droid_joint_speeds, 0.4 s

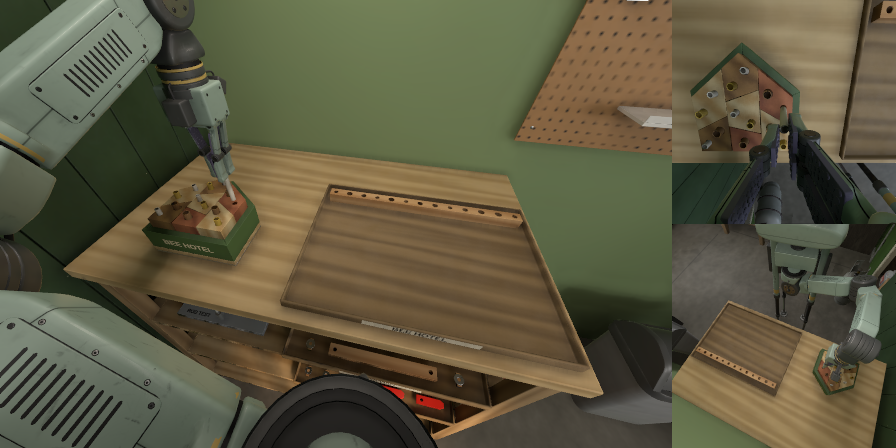R joints -78 113 68 87 66 111 -7, 650 239 186, -1 -1 -100, -19 -98 2, 9. Torso joints 598. Base. Head 2 45. Camera 237 3 451, 71 2 -70, 3 -100 0

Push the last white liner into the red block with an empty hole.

[-0.06, -0.09, 0.09, 0.17, 0.05, -0.14, -0.04, 0.94, 0.001, 0.000, 0.000, 0.000, 0.00, 0.00]
